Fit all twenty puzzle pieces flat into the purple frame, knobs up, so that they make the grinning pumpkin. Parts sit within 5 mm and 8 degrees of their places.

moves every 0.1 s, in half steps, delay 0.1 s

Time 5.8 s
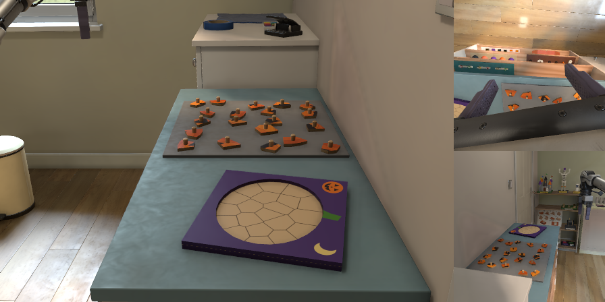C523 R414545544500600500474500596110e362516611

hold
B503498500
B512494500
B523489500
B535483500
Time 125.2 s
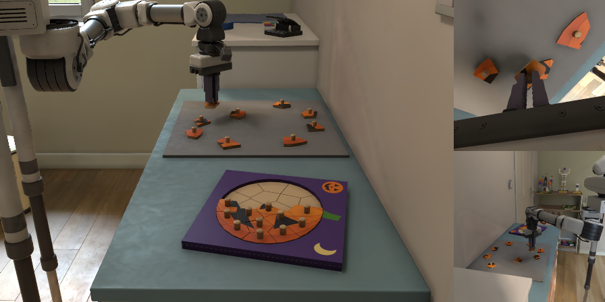C523 R490595563499600500428500431010e413543613

R532500395500474498500e587484472
R532500393500474498500
R530500393498474498500
R530500393498472500500
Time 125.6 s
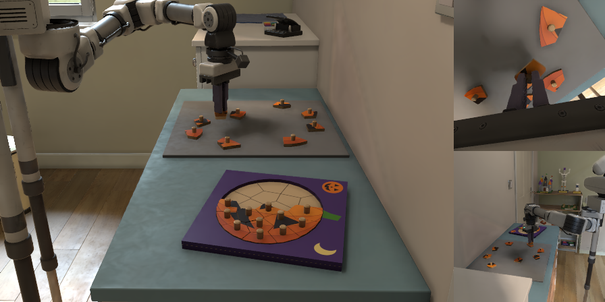C523 R497595540500600500443500418010e432539607

R530500395500472500500
R532500395500474500500
R530500395500474498500
R530500395500474498500
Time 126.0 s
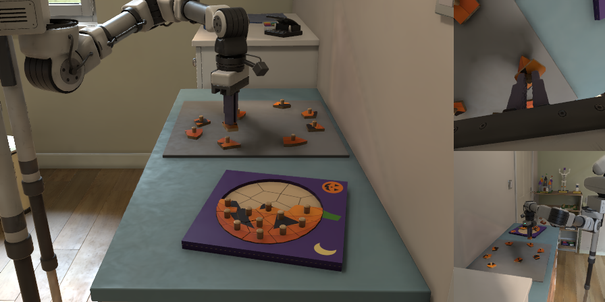C523 R503595517499600500460500408010e451534594

R532498395500474498500
R532498393498474500500e571498417
R532500393498474500500e573526417
R530500393500474498500e567528415
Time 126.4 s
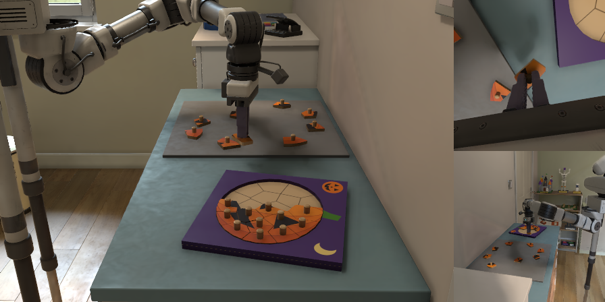C523 R509595494499600500479500402010e467531577

R530500395500472498500
R530498395500474498500
R532500395500474500500
R532506393500474500500
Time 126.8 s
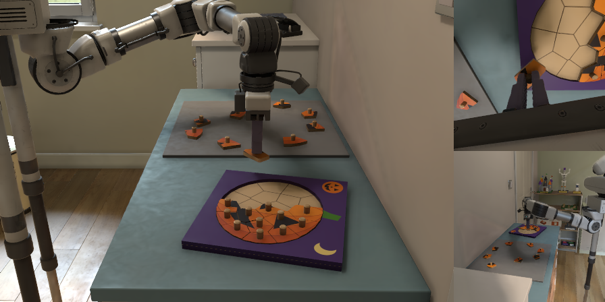C523 R515595472499600500498500400010e479534557

R530512397500474498500
R526520409498478498500
R523528423498480498500
R518534447500486498500
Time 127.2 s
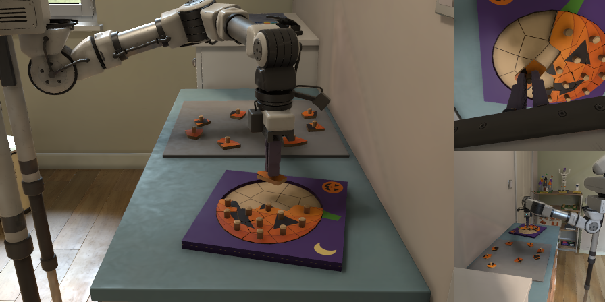C523 R521598451499600500516500401010e485536536

R511532466500492498500
R505524486
R502516496
hold
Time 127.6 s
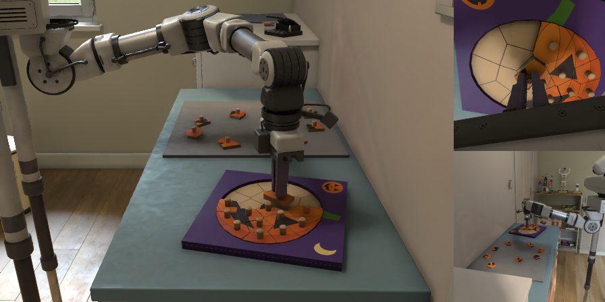C523 R523604444500600500522500402010e487540527

R500504500
hold
R500500500
R500500500
R500504500
R500508500500498502500
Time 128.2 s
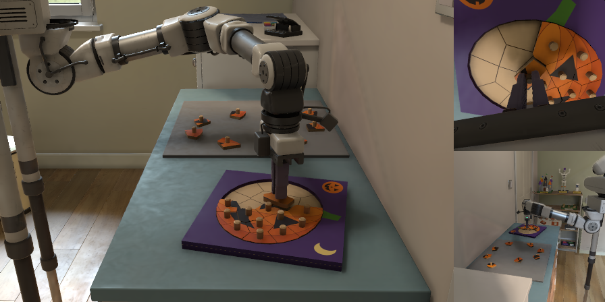C523 R523605444500600500521500402010e487541527

R500512500
R500512498
R500510498
R500510498
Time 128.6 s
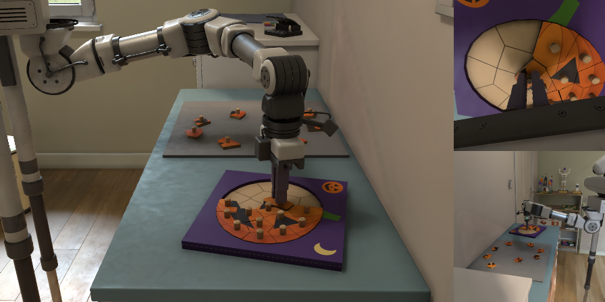C523 R523607444499600500522500403010e487542527

hold
hold
R500500500
hold
hold
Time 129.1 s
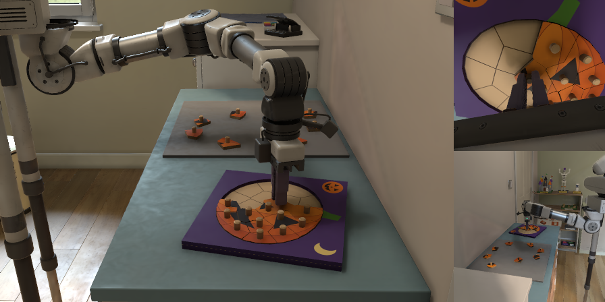C523 R523608444499600500522500403010e487542527

hold
R500500500500500500512
hold
hold
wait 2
